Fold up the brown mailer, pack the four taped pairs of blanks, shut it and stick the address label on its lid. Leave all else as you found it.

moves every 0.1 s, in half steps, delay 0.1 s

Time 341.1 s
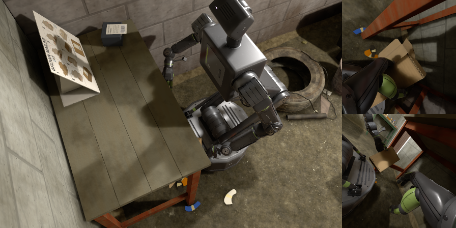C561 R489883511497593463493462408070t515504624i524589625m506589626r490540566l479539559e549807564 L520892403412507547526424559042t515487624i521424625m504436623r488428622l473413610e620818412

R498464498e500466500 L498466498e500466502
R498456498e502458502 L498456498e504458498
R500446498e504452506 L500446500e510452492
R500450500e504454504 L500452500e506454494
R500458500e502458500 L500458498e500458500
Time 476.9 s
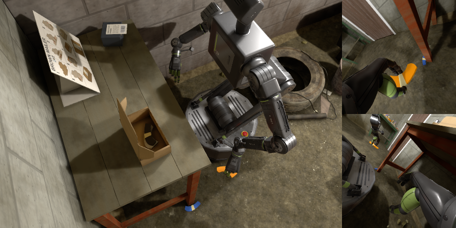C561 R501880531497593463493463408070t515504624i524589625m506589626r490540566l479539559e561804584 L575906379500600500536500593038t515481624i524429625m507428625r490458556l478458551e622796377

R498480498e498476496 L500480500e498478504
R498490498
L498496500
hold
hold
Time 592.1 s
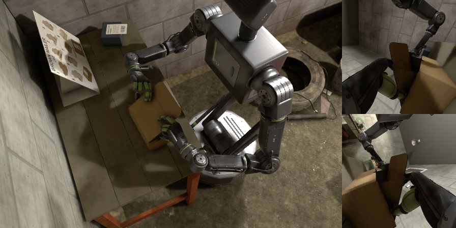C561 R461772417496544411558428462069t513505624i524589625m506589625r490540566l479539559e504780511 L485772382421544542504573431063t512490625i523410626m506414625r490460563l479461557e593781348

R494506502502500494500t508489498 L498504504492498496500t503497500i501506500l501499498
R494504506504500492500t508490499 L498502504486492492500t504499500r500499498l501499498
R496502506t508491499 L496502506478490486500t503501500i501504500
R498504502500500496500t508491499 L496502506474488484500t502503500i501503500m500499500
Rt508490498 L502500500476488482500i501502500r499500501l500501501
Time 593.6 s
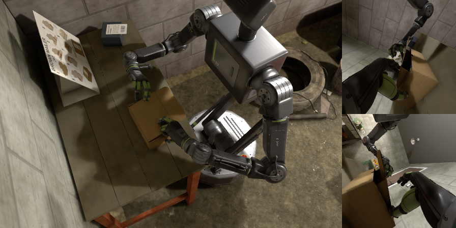C561 R460771418498546411556427461072t517502622i524589625m506589625r490540566l479539559e503780512 L487778381433570525529555421071t515495625i524409626m506411625r490460566l478461560e596773337

hold
Rt503491498 Li501504500
R498506502 L500504500
R496514502502500498500 L500512498500500496500
R496518502502500496500t502489499 L502522498502500492500i500504500
L504530500506502490500
R498512498t503487499 L506530502508502490500
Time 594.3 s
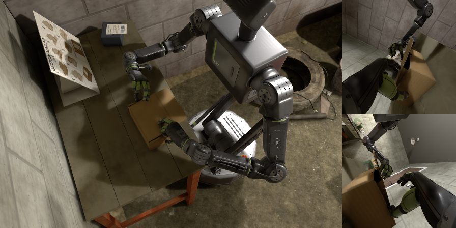C561 R460772419498546411556427461068t515506621i524589625m506589625r490540566l479539559e503780512 L488782381436572526531555422070t515495625i524411625m506411625r490460566l478461560e596773337

L504518500
hold
Rt505486499 L498508502
Li502507501
R496510496
R490508492 L494508498
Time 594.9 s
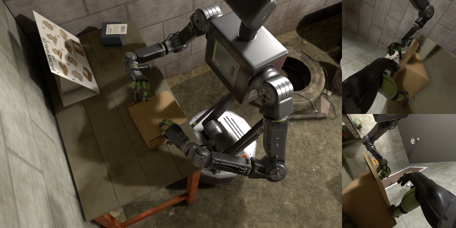C561 R460772419498546411556427461068t515506621i524589625m506589625r490540566l479539559e503780512 L488784381438573529532557424071t515495625i523409625m506411625r490460566l478461560e596774338

R486508488 L488508492i502508501
R482508482 L482506484i502509501
R478508478 L478506478i502510501
R474508474 L472506474i501511501
R470508472 L470508470i500512501
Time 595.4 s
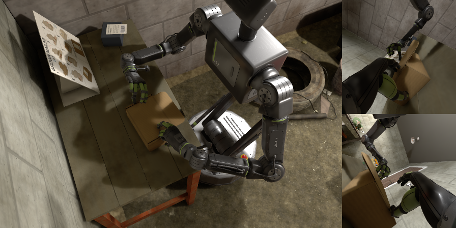C561 R456772415498546411555427461069t514505622i524589625m506589625r490540566l479539559e498779507 L485784378438573529531557424072t515496625i525407625m506411625r490460566l478461560e592774338

R468508468 L468508468i500513501
R468510468 L468508468i499514501
R470510470t504488499 L470508470
R474510474 L474508472i499515500
R478510480500502498500 L478508478
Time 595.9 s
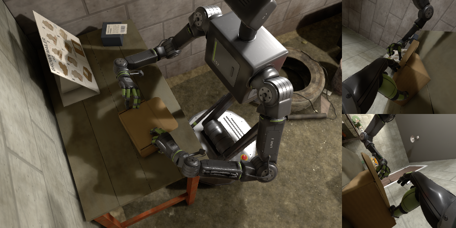C561 R448771407499546411556427461069t514505622i524589625m506589625r490540566l479539559e492778498 L477784370438572530531558425071t515496625i524408625m506411625r490460566l478461560e585773337

R484508486 L484508486i500515500
R492508492 L492510492i500515500
Li500515500
hold
Li500516500
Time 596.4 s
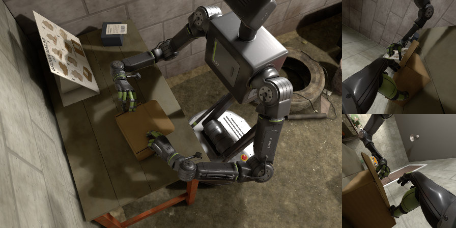C561 R446771405498546411555426461069t514505622i524589625m506589625r490540566l479539559e490777496 L475784368438572530531558425071t515496625i524409625m506411625r490460566l478461560e583773337

R500502500502500498500
R502478504506500496500t503488499
R514460514512500492500e488484534 Li500517500
R542466532520500488500t500499500
R566482543528498486500t498508503 Li499517500
R568492537528496484500t498511503
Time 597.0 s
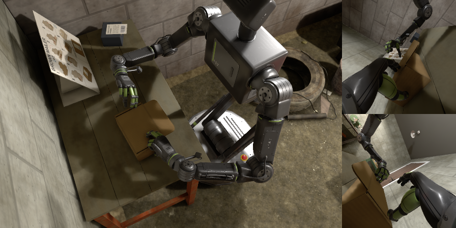C561 R452766410502557418550428452079t517495621i524589625m506589625r490540566l479539559e490774508 L475783368438572530531558425071t515496625i524409625m506411625r490460566l478461560e583773337

R562496521528496482500
R556498502528496482500t499504501 Li500517500
R556498490528496482500
R554500478528494480500
R554502470526494480500
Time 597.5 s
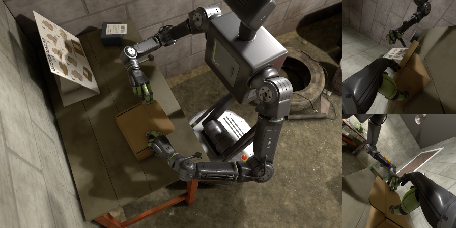C561 R469766413516575436541436435070t515504624i524589625m506589625r490540566l479539559e488769514 L475783368438572530531558425070t515496625i524410625m506411625r490460566l478461560e583773337

R552504462522496484500 Li500517499
R554506452516498488500
R557512436508498494500 Li500518499
R553520434
R532530462
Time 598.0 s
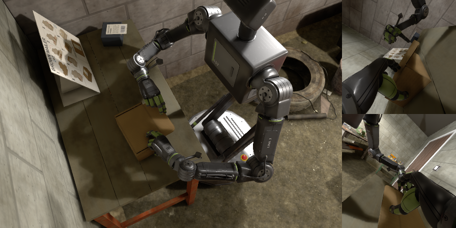C561 R485769400527582449537443427070t515504624i524589625m506589625r490540566l479539559e485772504 L475783368438572530531558425070t515496625i524411625m506411625r490460566l478461560e583773337

R510538490
R498540500 Li500517500
R494540498t501499500
R490536492
R486534490t502496500
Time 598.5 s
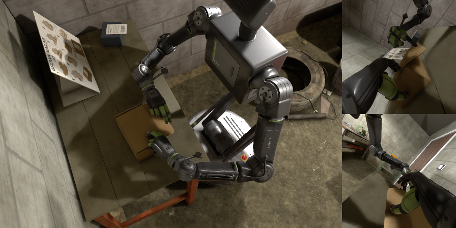C561 R487778397526582449538443427066t514508624i524590625m506589625r490540566l479539559e489774503 L475783368437572530531558425070t515496625i523412625m506411625r490460566l478461560e583773337

R482530488t500495500
R482528488t498493500
Rt496492500 Li501516500
Rt494491499
R494506496t493490499
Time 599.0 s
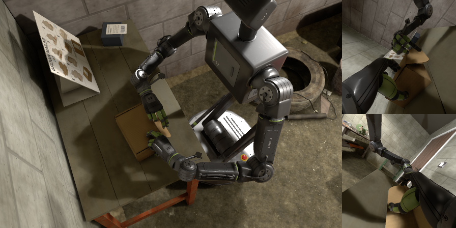C561 R484783395526582449537443427066t520508625i524590625m506589625r490540566l479539559e489775501 L475783367437572530531558425070t515496625i522411625m506411625r490460566l478461560e583773337

R496504498t492491499 Li502516500
hold
Rt491491499
R492506494500498500500t491491498 Li503516500
R488508488500494500500t490491498
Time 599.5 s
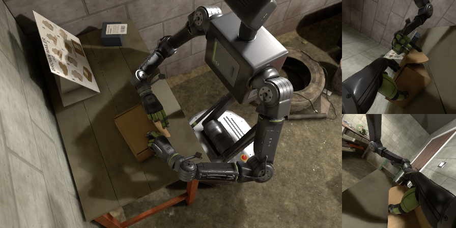C561 R484783394527582449537443427070t517505625i524590625m506589625r490540566l479539559e489775501 L475783367437572530531559425070t515496625i522411625m506411625r490460566l478461560e583773337

R490506490
R494504496498498502500
R506492506t491497499
R516474518t491498499 Li504515500
R512448532t492500499
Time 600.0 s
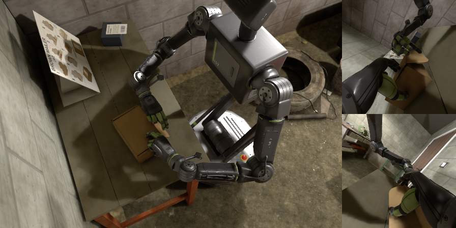C561 R485782394528582451539443427075t514499624i524590625m506589625r490540566l479539559e488775501 L474783367437572530532559425069t515496625i523412626m506411625r490460566l478461560e583773337

R502428542t495501500 Li504514500
R492416538504504502500t499502500
R488410528508510504500t505504501
R486408516510514506500t507504501 L504504502
R484408506512514506500 L504492502
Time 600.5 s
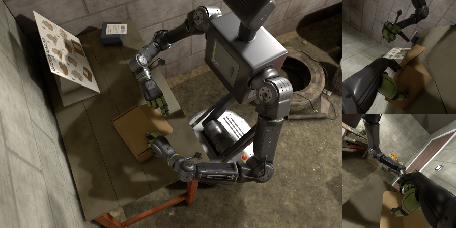C561 R483761403523585452537447424072t510502624i524590625m506589625r490540566l479539559e480765507 L474783367437572530532559425069t515496625i525412626m506411625r490460566l478461560e583773337

R480410494512516504500 L498476498i500513500
R476414482512520504500 L494462496i500509499
R484440484508516504500 L488452492i500502500
L482450488i500497500
R502496502 L478452486i500494500
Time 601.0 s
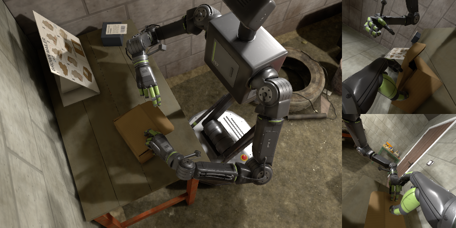C561 R478742400513590458527456414070t515504624i524590625m506589625r490540566l479539559e469754500 L472775365438573528532556424064t515496625i527423626m506411625r490460566l478461560e579769333

L474456484i498491500
L470460478i497491500
L466466472500498500500i498493500
L472476476502492490500
L480486484504486478500
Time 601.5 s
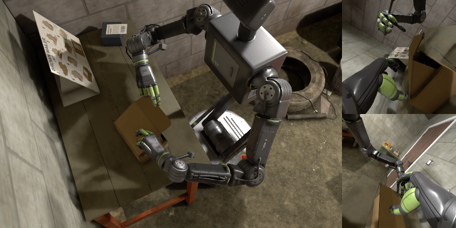C561 R478742401513590458527456414070t515504624i524590625m506589625r490540566l479539559e469755500 L464764359439574528534556424069t515496625i524412626m506411625r490460566l478461560e569764330

L486490488504482472500e484468480
L486490488506480472500e484466480
L486490488506480472500e480470484
L486492488506480470500
L486490488506480470500
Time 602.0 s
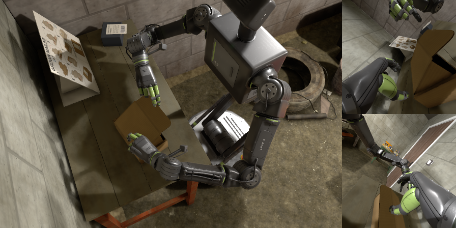C561 R478742401513590458527456414070t515504624i524590625m506589625r490540566l479539559e469755500 L460763355456587523559548435070t515496625i524411626m506411625r490460566l478461560e564755326

L486490488506480472500
L486492488504480472500
L484492488504480470500
L484490490506480470500
L486492490506480472500
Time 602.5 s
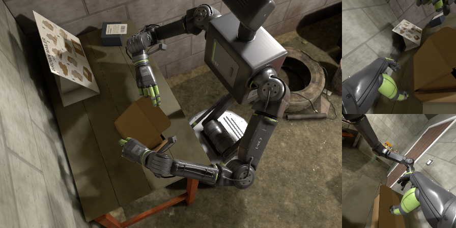C561 R478742401513590458527456414070t515504624i524590625m506589625r490540566l479539559e469755500 L456761352478595522582531451070t515496625i524411626m506411625r490460566l478461560e555747325

L486492488504480472500
L486492488504482472500
L486492486506482472500
L486492488506482472500
L490494492502486482500
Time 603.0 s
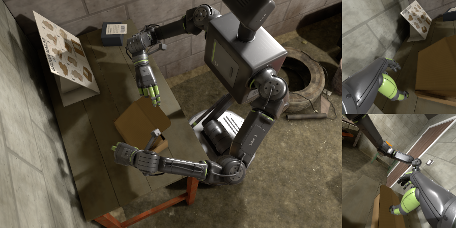C561 R478742401513590458527456414070t515504624i524590625m506589625r490540566l479539559e469755500 L453760348500596526594509468070t515496625i524411626m506411625r490460566l478461560e545739327

L498496498500494492500
hold
hold
L502498500
B496494505
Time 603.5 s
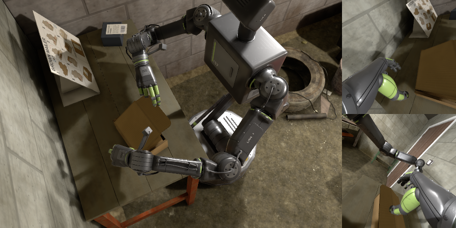C561 R478742401513590458527456414070t515504624i524590625m506589625r490540566l479539559e469755500 L452759348505596527596503472070t515496625i524411626m506411625r490460566l478461560e544738328

B489481515
R502496506500500500500 B482468526
R502496516 B478460532
B477458532
B480464528
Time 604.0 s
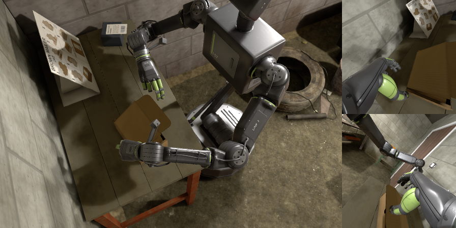C561 R482741412517590459535456417070t515504624i524590625m506589625r490540566l479539559e463755510 L461759357502596527598503481070t515496625i524411626m506411625r490460566l478461560e554738345

B486476519
hold
hold
hold
hold
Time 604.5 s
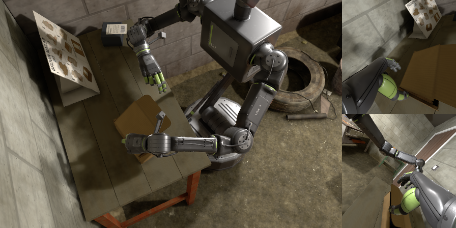C561 R483742414519590461538457418070t515504624i524590625m506589625r490540566l479539559e461755512 L464760358502596528599503485070t515496625i524411626m506411625r490460566l478461560e557738351

hold
hold
hold
hold
hold
